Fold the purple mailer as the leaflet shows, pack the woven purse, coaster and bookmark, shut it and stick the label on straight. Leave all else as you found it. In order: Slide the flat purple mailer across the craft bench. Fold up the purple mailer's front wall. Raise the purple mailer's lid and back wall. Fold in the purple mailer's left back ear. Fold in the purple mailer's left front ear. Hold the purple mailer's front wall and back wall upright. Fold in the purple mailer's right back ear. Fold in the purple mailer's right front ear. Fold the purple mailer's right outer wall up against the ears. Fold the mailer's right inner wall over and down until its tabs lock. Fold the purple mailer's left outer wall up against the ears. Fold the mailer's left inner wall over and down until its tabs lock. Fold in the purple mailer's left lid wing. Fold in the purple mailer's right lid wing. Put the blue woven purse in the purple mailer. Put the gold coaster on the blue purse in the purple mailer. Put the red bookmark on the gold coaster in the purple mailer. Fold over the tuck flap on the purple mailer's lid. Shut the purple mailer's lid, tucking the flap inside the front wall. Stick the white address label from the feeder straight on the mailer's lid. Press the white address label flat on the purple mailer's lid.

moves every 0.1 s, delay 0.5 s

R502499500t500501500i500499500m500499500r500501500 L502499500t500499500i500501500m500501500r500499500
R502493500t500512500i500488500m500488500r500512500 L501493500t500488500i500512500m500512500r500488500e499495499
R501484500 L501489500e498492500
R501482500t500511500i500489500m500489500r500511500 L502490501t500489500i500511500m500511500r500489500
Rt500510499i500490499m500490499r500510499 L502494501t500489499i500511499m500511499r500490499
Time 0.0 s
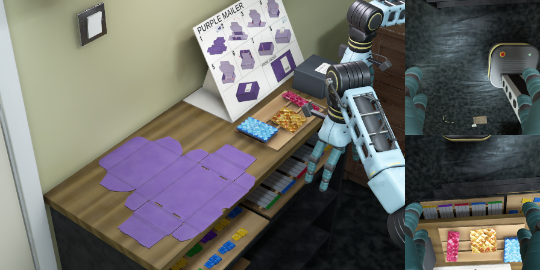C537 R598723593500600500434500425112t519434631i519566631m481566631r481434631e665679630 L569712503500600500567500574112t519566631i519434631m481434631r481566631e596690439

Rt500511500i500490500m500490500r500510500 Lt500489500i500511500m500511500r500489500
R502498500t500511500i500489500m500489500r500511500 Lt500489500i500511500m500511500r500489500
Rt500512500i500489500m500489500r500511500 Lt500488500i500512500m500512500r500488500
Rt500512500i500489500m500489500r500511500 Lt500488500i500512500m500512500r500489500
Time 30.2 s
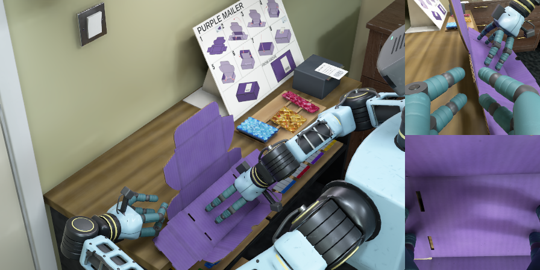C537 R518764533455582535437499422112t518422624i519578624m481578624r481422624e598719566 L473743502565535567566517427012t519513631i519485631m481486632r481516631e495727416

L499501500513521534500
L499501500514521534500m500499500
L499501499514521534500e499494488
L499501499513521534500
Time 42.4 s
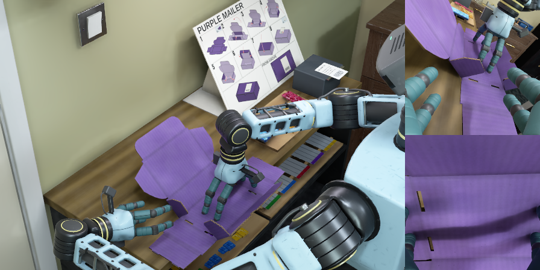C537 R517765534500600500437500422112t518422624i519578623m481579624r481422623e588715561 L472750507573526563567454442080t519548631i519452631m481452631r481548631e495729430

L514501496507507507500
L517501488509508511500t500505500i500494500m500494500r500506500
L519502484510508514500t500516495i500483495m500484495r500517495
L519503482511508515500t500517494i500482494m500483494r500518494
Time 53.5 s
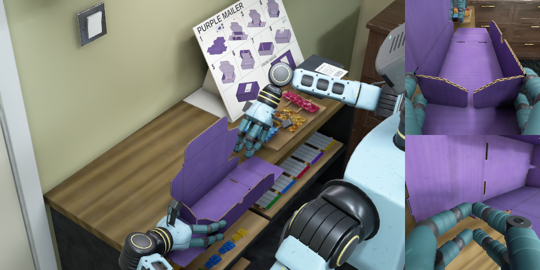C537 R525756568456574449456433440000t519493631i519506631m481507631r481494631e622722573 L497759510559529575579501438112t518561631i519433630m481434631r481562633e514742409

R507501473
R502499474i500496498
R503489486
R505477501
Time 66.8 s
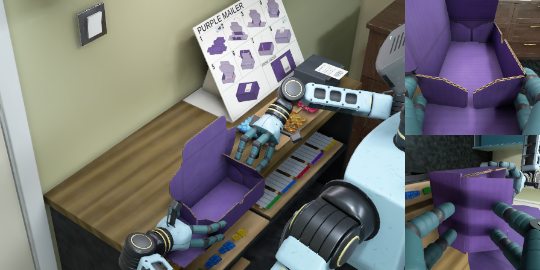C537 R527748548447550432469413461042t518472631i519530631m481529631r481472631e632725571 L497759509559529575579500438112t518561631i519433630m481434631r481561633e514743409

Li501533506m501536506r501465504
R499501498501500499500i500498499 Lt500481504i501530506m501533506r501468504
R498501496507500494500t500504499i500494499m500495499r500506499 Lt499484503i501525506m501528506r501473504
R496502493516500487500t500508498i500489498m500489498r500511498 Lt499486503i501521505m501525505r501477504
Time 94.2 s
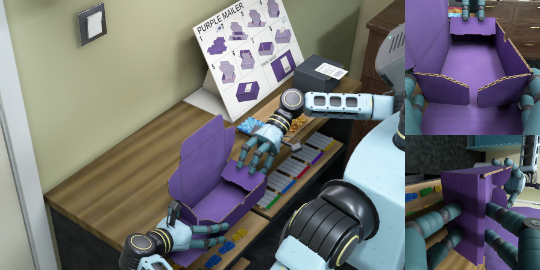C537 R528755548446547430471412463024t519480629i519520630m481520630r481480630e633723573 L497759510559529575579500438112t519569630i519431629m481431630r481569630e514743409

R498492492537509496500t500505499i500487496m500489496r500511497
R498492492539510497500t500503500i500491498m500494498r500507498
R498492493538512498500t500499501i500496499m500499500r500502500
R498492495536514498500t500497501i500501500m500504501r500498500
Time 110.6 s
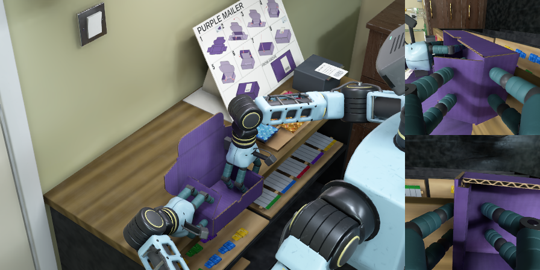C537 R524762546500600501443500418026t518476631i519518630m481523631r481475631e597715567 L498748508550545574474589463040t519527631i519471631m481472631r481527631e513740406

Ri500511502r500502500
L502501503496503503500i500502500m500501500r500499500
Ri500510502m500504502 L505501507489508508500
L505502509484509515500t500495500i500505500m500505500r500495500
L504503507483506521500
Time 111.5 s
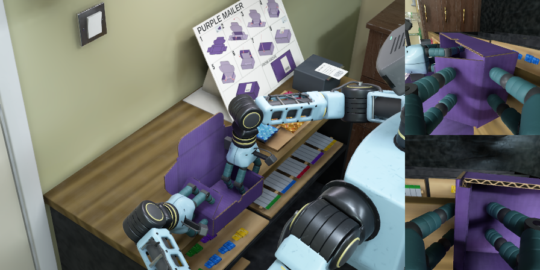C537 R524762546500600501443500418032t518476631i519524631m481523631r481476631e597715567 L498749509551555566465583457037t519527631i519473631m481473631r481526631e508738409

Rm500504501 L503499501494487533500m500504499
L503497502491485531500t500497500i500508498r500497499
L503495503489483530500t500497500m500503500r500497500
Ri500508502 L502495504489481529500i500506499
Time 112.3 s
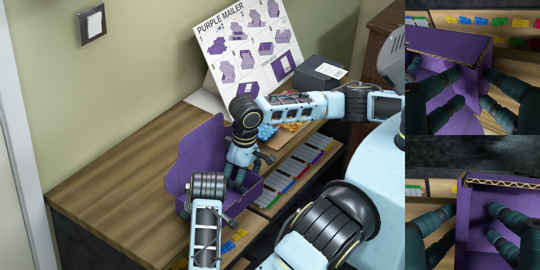C537 R524762546500600500443500418033t518476631i519525631m481524631r481476631e597715567 L499751510485583553434532432023t519519630i519480630m481484629r481516629e503734410

Ri500507502 L500500503494482521500t500495498i500507499m500503499r500497499e544532535
L500501501496488514500t500493498i500508498m500504499r500496499e548532521
L500502498497492507500t500491498i500508498m500505499r500495498
L499502497t500490497i500509497m500505498r500495498
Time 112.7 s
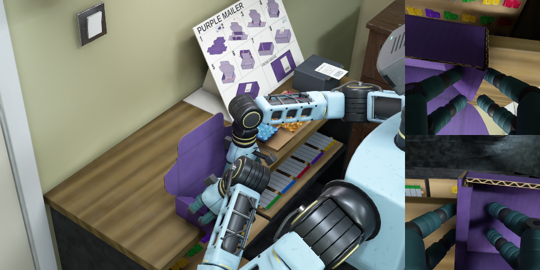C537 R524762546500600500443500418033t518476631i519525631m481524631r481477631e597715567 L499750511446577534448502414020t519518630i519481630m481486629r481513629e504738426

Ri500506502 Lt500490497i500512497m500506498r500494498
Lt500490497i500514496m500506498r500494498
Rr500500501 L499501499t500490496i500515495m500506498r500494498
Lt500489496i500516494m500508497r500492497
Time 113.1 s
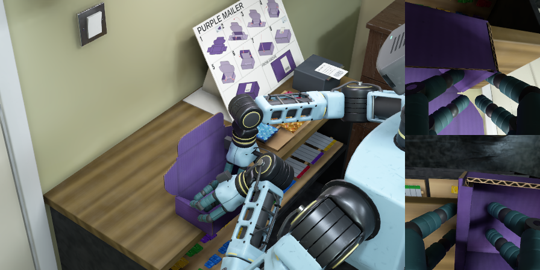C537 R524762546500600500443500418033t518476631i519525631m481524631r481476631e597715567 L498750511428566521464490407018t519517630i519483630m481490628r481510628e516746434

Lt500488495i500517493m500509496r500491496
Ri500505502 Lt500487495i500518493m500510495r500490495
Lt500489496i500515495m500507497r500493497
Lt500491497i500513496m500506498r500494498
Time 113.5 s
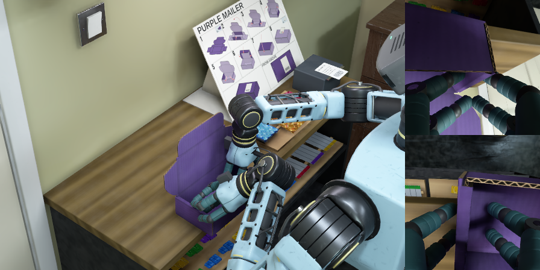C537 R524762546500600500443500418033t518476631i519525631m481524631r481476631e597715567 L498750511427566519466489407013t519514630i519485630m481493627r481506627e517747434

Lt500489496i500515494m500509496r500491496
Lt500487494i500519491m500512494r500488494
Lt500484493i500522490m500515492r500486492
Ri500505502 Lt500483492i500524488m500517490r500484490
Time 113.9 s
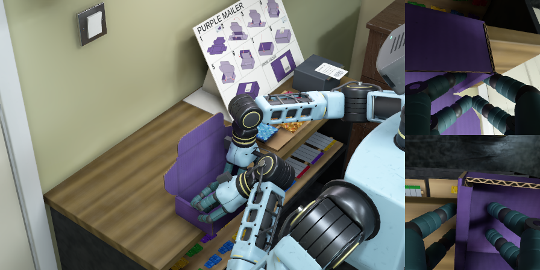C537 R524762546500600500443500418033t518476631i519525631m481524631r481476632e597715567 L498750510427566519466489407011t519513630i519486630m481494627r481505627e517747434

Lt500482492m500517490r500483490
Lt500491497i500512495m500508496r500492496
L499501501t500501500i500499500m500499500r500501500
Ri500504502 L499503502500501501500t500503500i500497500m500497500r500503500
L499506503501501503500t500502501i500498501m500496502r500504502
L498507502t500502501i500498501m500498503r500502503
L498506501501500503500i500498501m500498503r500502503
Lm500500502r500500502
L498502499m500503501r500497501
hold
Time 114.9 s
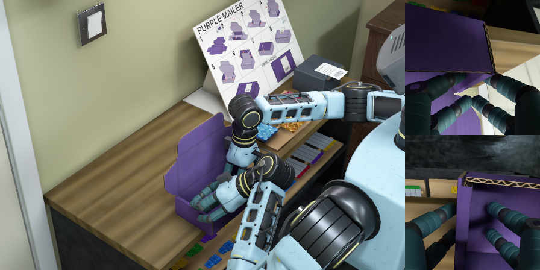C537 R524762546500600500443500418033t518476631i519525631m481524631r481476632e597715567 L498750511427566520465489407015t518516630i519485630m481492628r481507628e517747434

Lm500505500r500496500
Rm500504501 L498501499t500495498i500507498m500506497r500494497
Ri500503501 Lt500494498i500509497m500507496r500493496
Lt500494498m500507496r500493496
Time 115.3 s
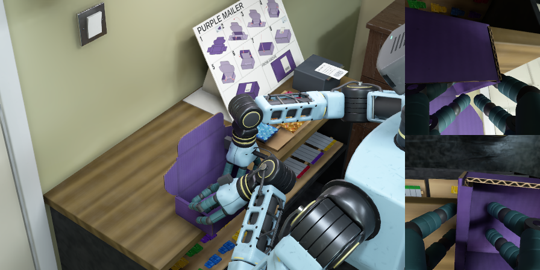C537 R524762546500600500443500418033t518476631i519525631m481524631r481476632e597715567 L497752511425563520465489407019t518518631i519482631m481490631r481509631e517747433

Li500509498m500508497r500492497
Lt500495498i500510497m500509496r500491496
Lt500494498i500512496m500510495r500490495
Ri500502501 Lt500493498i500513496m500511495r500489495
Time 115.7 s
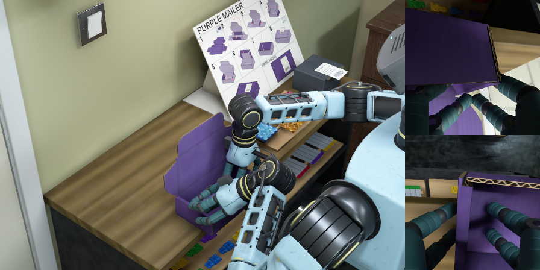C537 R524762546500600500443500418033t518476631i519525631m481524631r481476632e597715567 L497752511425563520465489407017t518516631i519483631m481493631r481506631e516747433

Lt500492497i500514495m500512494r500488494
Li500515494m500513493r500487493
Ri500502502 Lt500491497i500516494m500515493r500485493
L500500499500500500500t500493498i500512496m500511495r500489495
Rr500500499 L501499500501502498500t500498499i500503499m500503499r500497499
L502499500502505497500t500501500i500499500m500499500r500501500
L502499501504508494500t500504500i500496500m500497500r500504500
L501499501505512490500t500505500i500495500m500494500r500507500
Ri500502501m500505501 L500500500507518485500t500510500i500490500m500485500r500515500
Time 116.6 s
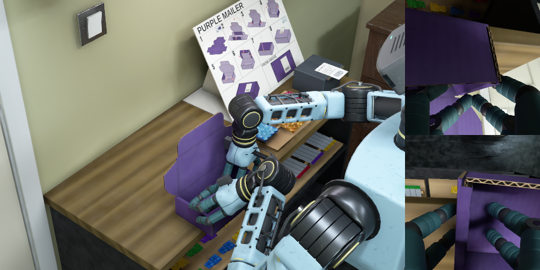C537 R524762546500600500443500418033t518476631i519525631m481524631r481476632e597715567 L497752511425563521465489407014t518514630i519484630m481494630r481505630e516747433

L498502500509523480500t500510500i500489500r500514500
L497502500509524477500t500506500i500490500m500489500
L497502500506522475500t500499500r500506500
L497502502498516476500t500496500
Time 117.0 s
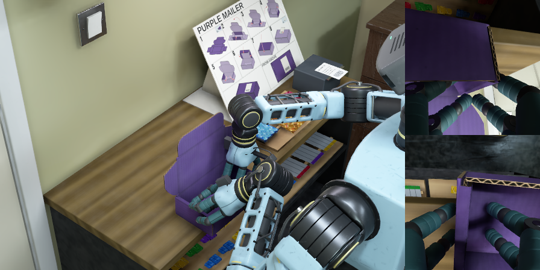C537 R524762546500600500443500418033t518476631i519524631m481524631r481475631e597715567 L498752512432567529457495410023t518519631i519480631m481491631r481509630e516747429

L496503504489510478500t500499500i500498500m500500501r500501500
Ri500502502m500506502r500501501 L496504506480505480500t500496499i500509499m500509498r500491498
L498505507473503481500t500497499i500510499e476486553
L499507508468502483500t500496499i500511499m500509498r500491498e470474556
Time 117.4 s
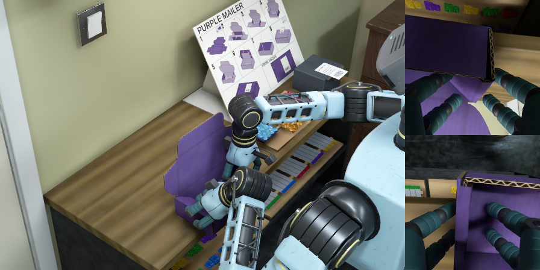C537 R524762546500600500443500418032t518476631i519524631m481524631r481475631e597715567 L498753512461577550436516425042t518527631i519469631m481478631r481522631e513744416

Rr500501500 L499509507467502486500t500496499i500510499m500507498r500491498e469466552
L498509504473501490500t500496499i500508499m500507498r500490498e477470539
L498508502482501494500t500495499i500506499r500488497e486480525
Rm500507501 L498506500491500496500i500505498m500505498r500487496e491488510
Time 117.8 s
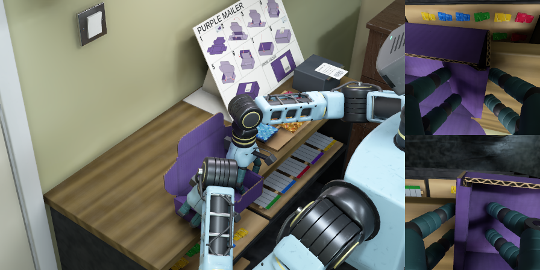C537 R524762546500600500443500418032t518476631i519524631m481523631r481475631e597715567 L497755513486592536434518427035t518523630i519471630m481482630r481520630e507741427

Ri500502501r500502499 L498505499498500497500t500496499i500505498m500506498r500486495e493493499
L498505498502500497500t500496499i500505498m500508498r500485495e494495492
L498505498504500497500t500495499i500505499m500510497r500485495e495497488
L498505497505500496500t500495498i500505498m500512496r500485494e495497486
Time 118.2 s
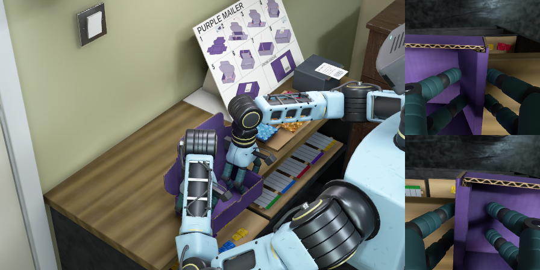C537 R524762546500600500443500418032t518476631i519524631m481523631r481475632e597715567 L496757514499600504434502425022t518519629i519481629m481487628r481518630e499731441

L497505497506500495500t500495498i500507498m500514495r500484494e495497484
L497505497506500494500t500495498i500508497m500516494r500483493e496497485
Rm500505501 L498505498505500495500t500495498i500510496m500518493r500483493e496497486
L498505498t500495498i500511495m500519492r500482492e496496490
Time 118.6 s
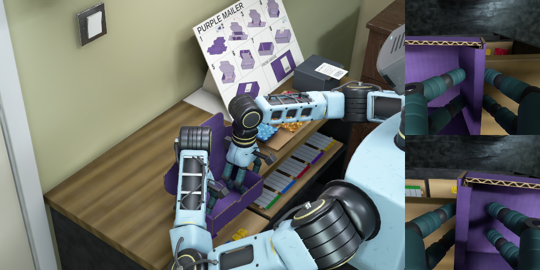C537 R524762546500600500442500418033t518476631i519524631m481525631r481476631e597715567 L496757514502600504434504425016t518517629i519485628m481486629r481516629e496729440

L499505499501500498500t500494498i500513495m500520491r500481492e496495494
Li500514494m500522490r500481491
Ri500500501m500504501 Lt500493497i500515493m500523489r500480490
Li500516493m500524489r500478490
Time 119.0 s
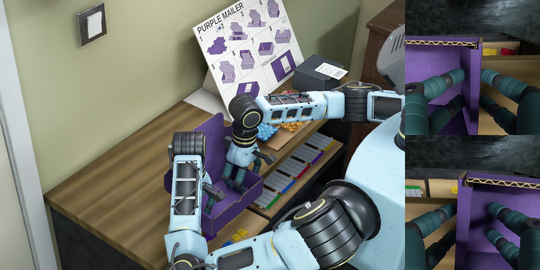C537 R524762546500600500442500418033t518476631i519525631m481525631r481476631e597715567 L495757513508599511434513426014t518515628i519485628m481485629r481514629e495727435

Lt500492497i500517492m500525488r500478489
Rr500501500 Lt500492497i500518491m500526487r500477489
Rr500501500 Lt500491497i500519490m500527486r500476488
Rm500504501r500501500 Lt500490496i500521489m500528485r500475487
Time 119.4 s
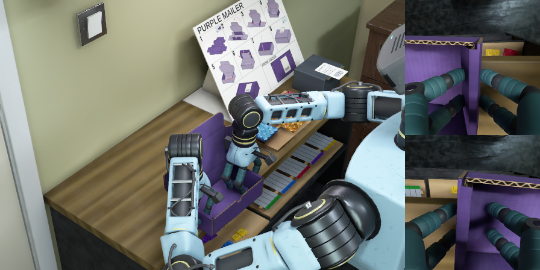C537 R524762546500600500443500418033t518476631i519525631m481525631r481476631e597715567 L495757513510599512435516426013t518514628i519485628m481485629r481514628e493726434

Rr500501500
Rr500500499 L500503501497500502500t500495498i500510496m500514494r500487495
Rm500503501r500500499 L503501504492500506500t500501500i500499500m500499500r500501500e495490516
Ri500500501r500500499 L504501505487500510500t500503500i500497500m500498500r500502500e492483525
Ri500500501r500501500 L505502506485500513500t500503500i500496500m500496500r500503500e492480529
L504504505484500514500e495480530
L504507504485500514500t500502501i500496502m500496502r500503501e497481529
Ri500501501 L502508503488500511500t500505502i500499503m500496502r500503501e498484523
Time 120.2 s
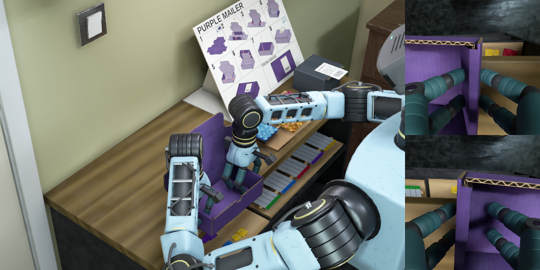C537 R524762546500600500443500418032t518476631i519524631m481524631r481476631e597715567 L496757513508599509434512425014t518515628i519485628m481485629r481515629e493725435

L502507502492500508500t500504502m500496502r500503502e499488516
Rr500502500 L500505500t500496500i500506499m500508498r500492498e498491508
Ri500501501 Lt500483494i500523490m500526489r500474489e497492502
L499501498501500499500t500473487i500536478m500539477r500460477
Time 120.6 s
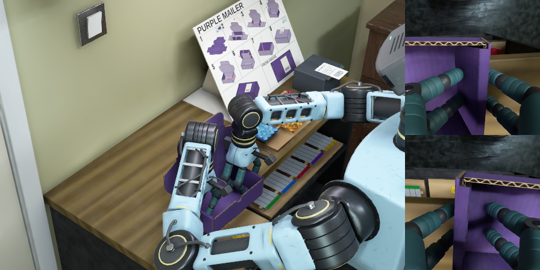C537 R524762546500600500443500418032t518476631i519523631m481524631r481475631e597715567 L496758514492599491435488425022t518520629i519481628m481481629r481520630e491718445

L499500499502500498500t500474487i500536477m500537477r500460475e496494495
Rm500505502r500502500 L500499500504500496500i500528482m500529481e495494491
L500498500506500495500t500481491i500520488m500521487r500468479
Ri500503502r500504500 L500498499508500493500e494496483
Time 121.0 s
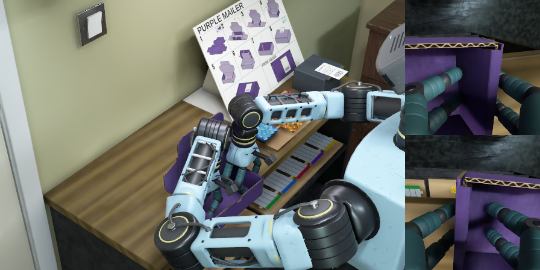C537 R524762546500600500443500418032t518476631i519524631m481524631r481476631e597715567 L496760514485598484436478427021t518520630i519483629m481483630r481520630e490714449

Rm500506502 L499498498510500492500
Rr500504500 L499498498510500492500
Ri500503501 L499498498509500493500
Ri500503501r500504499 L499498499506500494500t500483491i500523485m500524484
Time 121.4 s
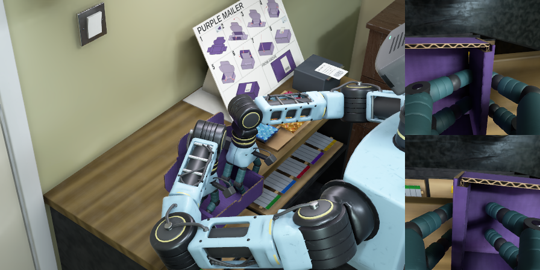C537 R524762546500600500443500418031t518476631i519523631m481523631r481475631e597715567 L496760514489599487435483426003t518513627i519494625m481494625r481513628e488712446

Rm500506501 L499498499
Ri500503501
Ri500503501 L500499500501500499500
hold
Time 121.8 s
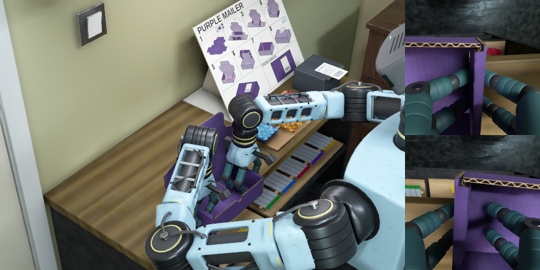C537 R524762546500600500443500418032t518476631i519523631m481524631r481475632e597715567 L495760513498600498435497424003t518512627i519493626m481492627r481511628e487712439

hold
hold
hold
Rm500506502 L500498499
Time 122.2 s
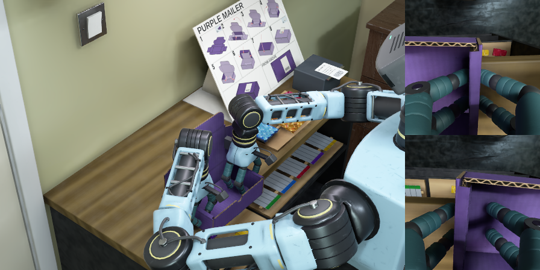C537 R524762546500600500443500418032t518476631i519524631m481524631r481476631e597715567 L495760513501600501435501424003t518511627i519492627m481492627r481511628e486712437

Rr500503499 L499498498
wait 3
Rr500503499 L500499499498500502500t501489494i500519489m500520488r500476485
L500499500495500504500t501492497i500514493m500516492r500480489
Rm500505502 L501499501492501507500t500494498i500511495m500512494r500483492
L501500501490501508500t500496498i500509496m500510495r500486493
Rr500503499 L502501501490500508500t500496499i500507497m500508496r500487494e502494521
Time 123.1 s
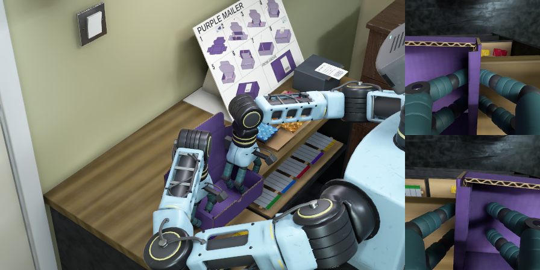C537 R524762546500600500443500418032t518476631i519524631m481524631r481476631e597715567 L495760513501600502435502424003t518511627i519492627m481492627r481511627e486712436

L501501501491500508500t500497499i500506497m500507497r500488494
L501501501492500507500t500497499i500505498m500506497r500489494e501490518
L501501501493500506500i500503499m500505498r500489495
L501501501495500504500t500497499m500504498e500491512
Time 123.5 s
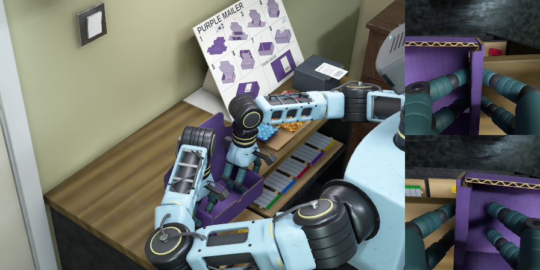C537 R524762546500600500443500418032t518476631i519524631m481524631r481476631e597715567 L495760513495600494435492425004t519512628i519491627m481491627r481511628e487712441

Lr500489495
Rm500505501r500503499 L500501500t500497499i500502499r500490495
Lm500504499
hold
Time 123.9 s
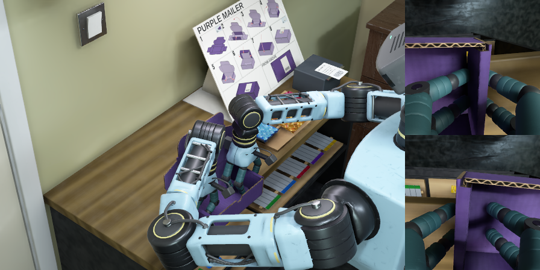C537 R524762546500600500443500418032t518476631i519524631m481524631r481476631e597715567 L495760513486598484436479426005t519513628i519491627m481491627r481512628e487709447

Lm500503499
Lt500498499
Ri500503502
hold
